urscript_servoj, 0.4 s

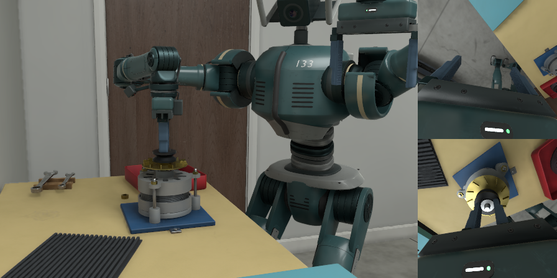R joints 94 43 -84 111 -85 97 119, 420 -155 179, 1 0 -100, -77 -64 -1, 27. L joints 141 52 -123 83 -62 104 -154, 455 352 356, 0 0 -100, 0 -100 0, 110. Torso joints 356. Base. Camera 1206 612 381, -77 -61 -17, -62 78 1
servoj([1.6324, 0.7431, -1.4615, 1.9311, -1.4814, 1.6932, 2.0748]) # right
rq_move(192) # right
servoj([2.4651, 0.9038, -2.1385, 1.4487, -1.0806, 1.8100, -2.6909]) # left
rq_move(0) # left
set_torso([0.356])
set_base([0.000, 0.000, 0.0000])

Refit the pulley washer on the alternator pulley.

rq_move(157) # right
set_base([0.000, 0.000, -0.0001])
